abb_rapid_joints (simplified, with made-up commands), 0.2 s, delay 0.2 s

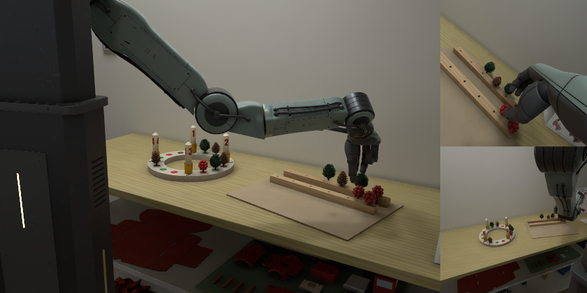R joints 71 40 57 39 -72 -60, 441 -621 108, 15 -4 -99, 95 -26 16, 43, tips 19 25 149, 31 87 150, 8 88 150, -13 48 80. Torso joints 647. Base. Camera -813 -559 506, 93 26 -26, 27 -96 1
MoveAbsJ [71.3,39.9,56.7,39.4,-71.6,-60.4], v10, fine, tool0;
g_MoveTo 43.4;
Set_thumb [19.2,25.0,148.7];
Set_index [30.6,87.5,149.9];
Set_middle [8.3,87.5,149.8];
Set_ring [-13.4,48.1,79.5];
Set_torso [646.8];
Set_base [0.0,0.0,0.0];

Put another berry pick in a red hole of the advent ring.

MoveAbsJ [72.1,42.6,49.0,41.0,-69.3,-65.8], v200, fine, tool0;
g_MoveTo 43.2;
Set_thumb [19.3,24.8,148.8];
Set_index [30.5,88.1,149.9];
Set_middle [8.2,86.8,149.8];
Set_ring [-13.4,48.0,79.6];
